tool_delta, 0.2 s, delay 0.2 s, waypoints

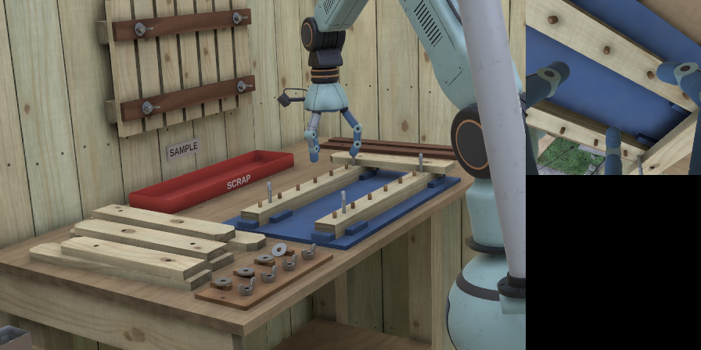R 120 362 1650, 0 100 -1, 59 1 81, 91, tips 0 -54 147, 46 27 147, -46 27 147. Base. Camera 467, -1 24 97, 100 6 0

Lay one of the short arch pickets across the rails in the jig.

R547334502501500499501t500500500i500500500m500500500 B500500500
